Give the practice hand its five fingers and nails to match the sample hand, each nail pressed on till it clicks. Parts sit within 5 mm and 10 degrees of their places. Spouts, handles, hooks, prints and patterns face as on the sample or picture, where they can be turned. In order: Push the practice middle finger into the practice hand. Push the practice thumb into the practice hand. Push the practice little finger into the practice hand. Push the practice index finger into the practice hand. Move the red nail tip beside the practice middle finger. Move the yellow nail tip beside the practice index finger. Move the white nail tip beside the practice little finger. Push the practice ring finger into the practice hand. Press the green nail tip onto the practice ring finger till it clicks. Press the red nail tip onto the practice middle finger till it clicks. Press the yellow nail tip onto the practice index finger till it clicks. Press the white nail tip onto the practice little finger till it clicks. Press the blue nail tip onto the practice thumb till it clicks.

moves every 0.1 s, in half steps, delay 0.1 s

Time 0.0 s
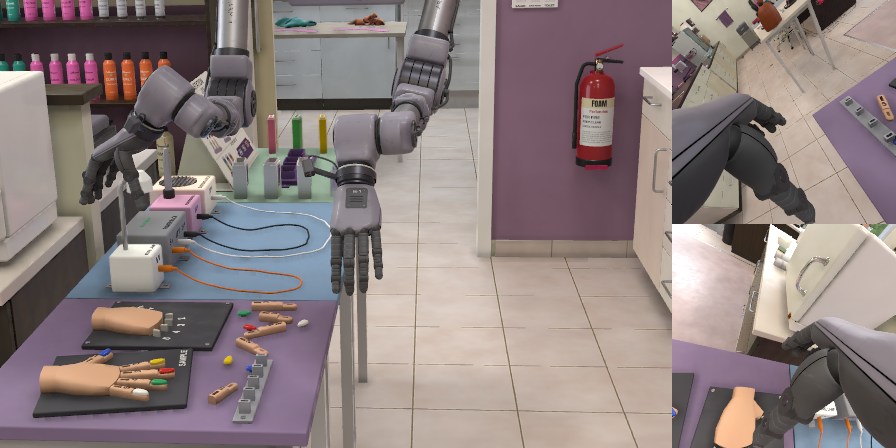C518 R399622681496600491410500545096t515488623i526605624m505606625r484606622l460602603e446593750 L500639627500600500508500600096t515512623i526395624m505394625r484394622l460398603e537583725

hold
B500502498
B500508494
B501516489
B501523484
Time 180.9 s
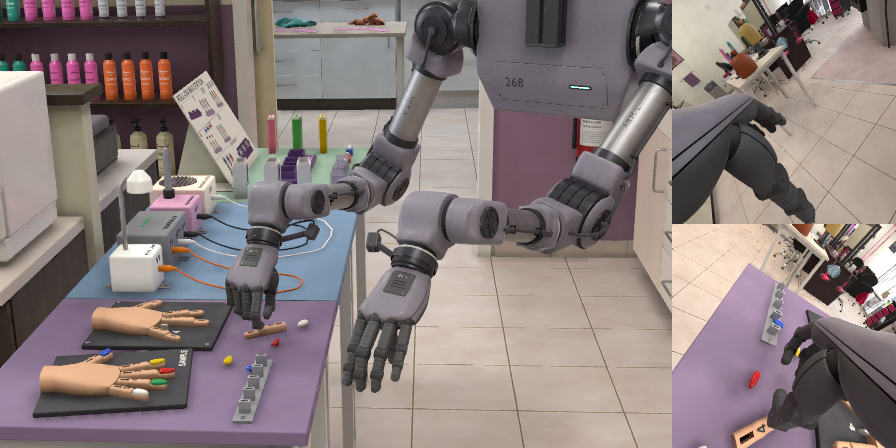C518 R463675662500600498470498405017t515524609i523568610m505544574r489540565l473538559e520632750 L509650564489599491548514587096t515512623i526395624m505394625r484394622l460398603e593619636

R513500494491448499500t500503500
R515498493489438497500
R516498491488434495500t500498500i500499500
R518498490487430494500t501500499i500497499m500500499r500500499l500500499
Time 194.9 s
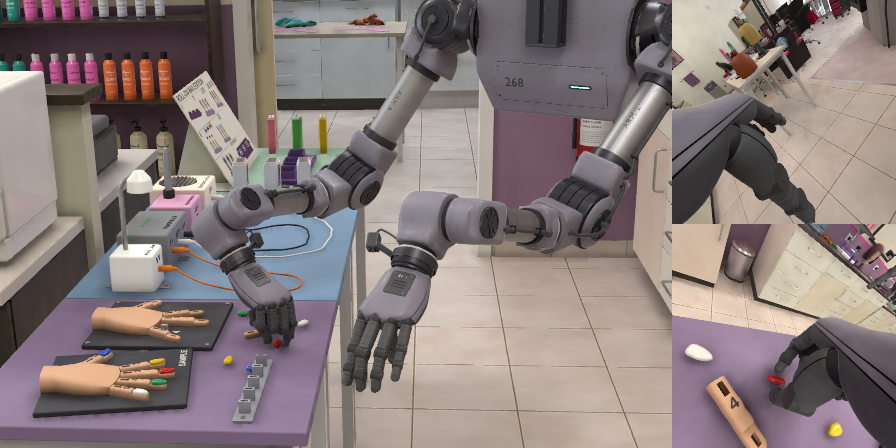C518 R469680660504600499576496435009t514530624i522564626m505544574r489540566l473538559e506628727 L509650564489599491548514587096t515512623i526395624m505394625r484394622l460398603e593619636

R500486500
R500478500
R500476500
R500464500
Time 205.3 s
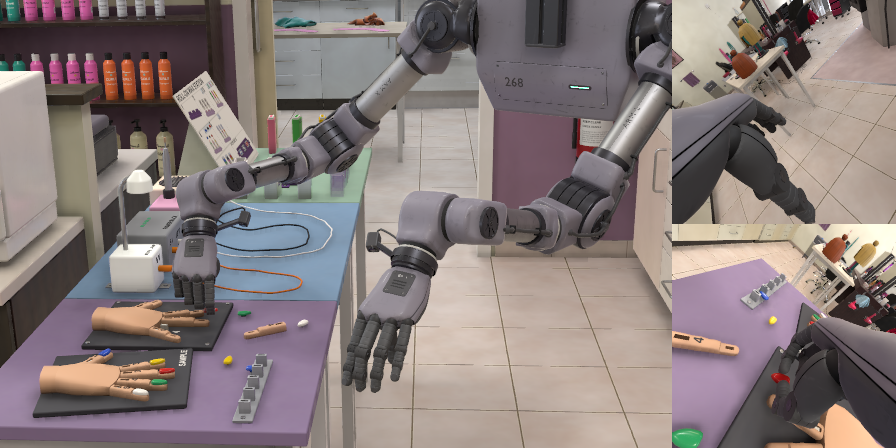C518 R435674677501600498486498401001t515533609i522556610m505544572r489541563l473538557e497616754 L509650564489599491548513587096t515512623i526395624m505394625r484394622l460398603e593619636

R466510519501534502500
R484508509501518502500
R495504504
hold
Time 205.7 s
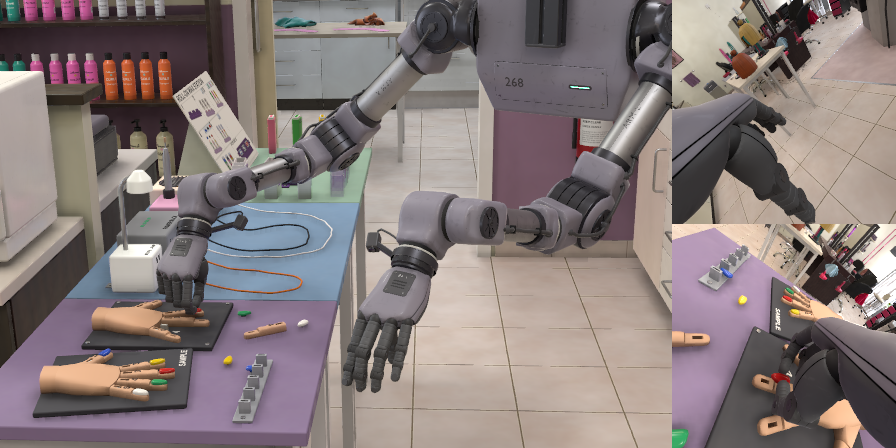C518 R430675680500600498470498405001t515533609i522556610m505544572r489541564l473538557e497616756 L509650564489599491548514587096t515512623i526395624m505394625r484394622l460398603e593619636

hold
R510502499
R518504498502502499500
R518510498
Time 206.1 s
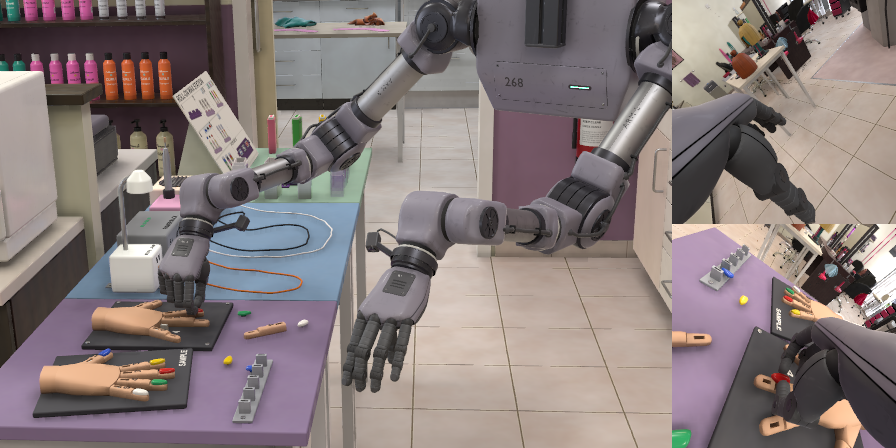C518 R432676680500600499469499405001t515533609i522556610m505544572r489541564l473538557e499617757 L509650564489599491548514587096t515512623i526395624m505394625r484394622l460398603e593619636

R512512498502502499500
hold
hold
hold
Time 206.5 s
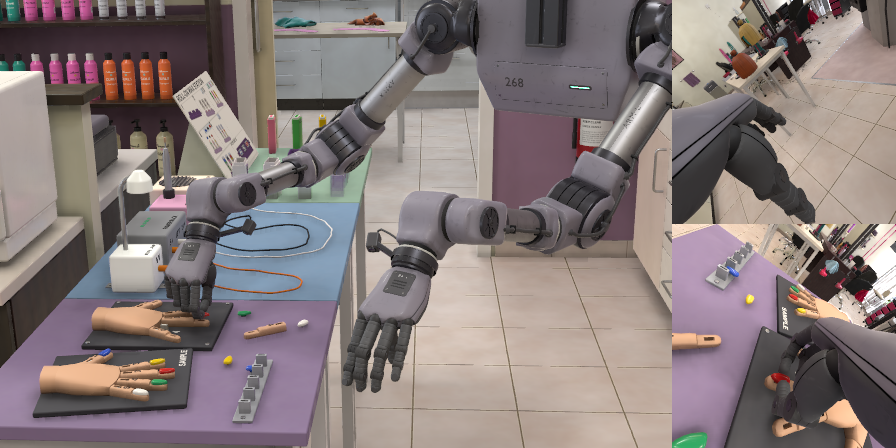C518 R434677679500600500468500405001t515533609i522556610m505544572r489541564l473538557e500618756 L509650564489599491548514587096t515512623i526395624m505394625r484394622l460398603e593619636

Rm500500501
hold
R500502500498498501500
R501504502498496501500
R501506502
R500504500
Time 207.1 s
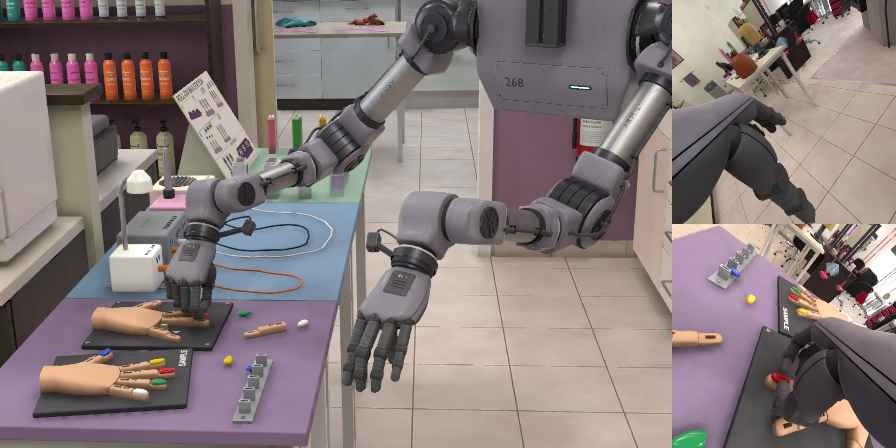C518 R434678680500600499470499405001t515533609i522556610m505544573r489541564l473538557e500618756 L509650564489599491548514587096t515512623i526395624m505394625r484394622l460398603e593619636

R501504497
R502504499
R502504499m500500499
R502506499t501502499r500500499
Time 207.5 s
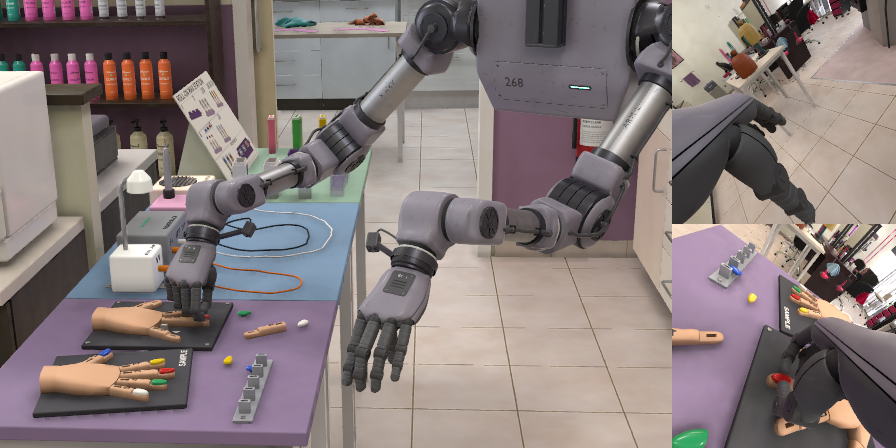C518 R434679680500600499470499405001t515533609i522556609m505544572r489541564l473538557e500618756 L509650564489599491548514587096t515512623i526395624m505394625r484394622l460398603e593619636

R503508501m500500498l500500499
R503508501r500500498
Rt500503499i500499500m500500498
Rm500500498r500500498l500500498
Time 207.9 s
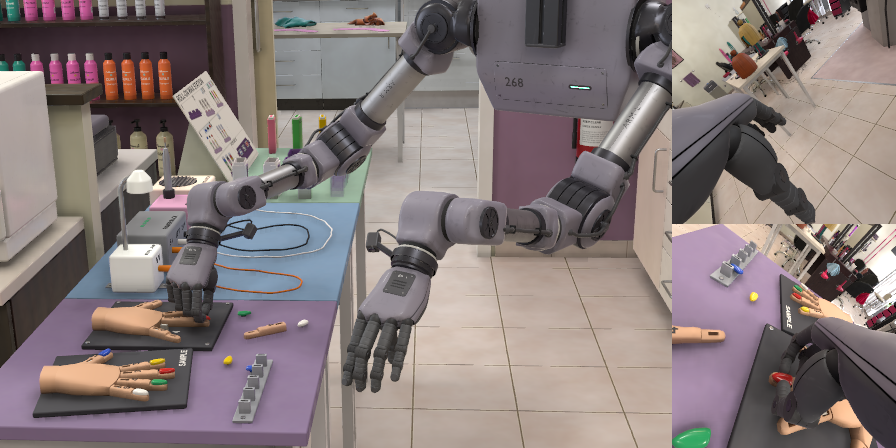C518 R434679680500600499470499405001t516533608i522556609m505544570r489541562l473538557e500618756 L509650564489599491548514587096t515512623i526395624m505394625r484394622l460398603e593619636

Rt500504498i500498500m500500497r500500498l500501498
Rt501504499r500501498
Rt501503499i500499500r500501498l500501499
R500502500
R499500498
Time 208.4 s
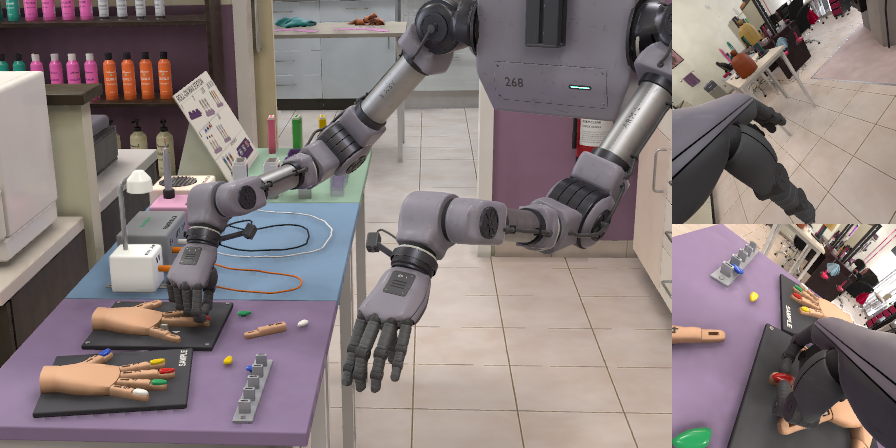C518 R434679680500600499470499405001t515534608i522555609m505544567r488542560l473539554e500618756 L509650564489599491548514587096t515512623i526395624m505394625r484394622l460398603e593619636

Rt501502499r500499501
R500500500m500500501l500499501
Rt500502499
Rm500500502r500500501
